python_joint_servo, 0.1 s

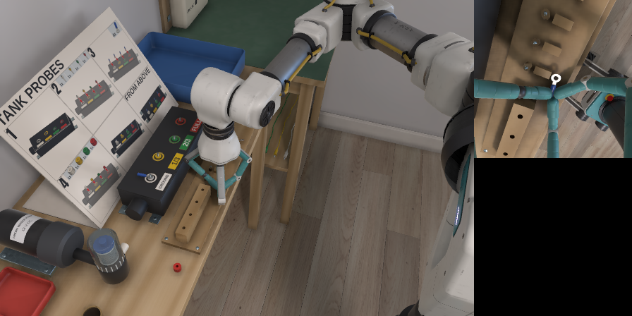R joints 89 44 -93 128 81 -87 -96, 484 -104 -4, 0 0 -100, -100 -2 0, 3, tips 0 -8 166, 7 4 167, -7 4 167. Torso joints 264. Base. Camera 204 397 741, 29 -61 -73, -90 -44 1
arm.servo_j([1.557, 0.765, -1.620, 2.241, 1.410, -1.524, -1.676])
arm.gripper.move(0.003)
arm.move_thumb(0.000, -0.008, 0.166)
arm.move_index(0.007, 0.004, 0.167)
arm.move_middle(-0.007, 0.004, 0.167)
torso.move(0.264)
base.move(0.000, 0.000, 0.000)

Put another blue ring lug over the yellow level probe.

arm.servo_j([1.583, 0.764, -1.597, 2.247, 1.450, -1.545, -1.672])
arm.gripper.move(0.000)
arm.move_thumb(0.000, -0.006, 0.165)
arm.move_index(0.004, 0.001, 0.165)
arm.move_middle(-0.004, 0.003, 0.165)
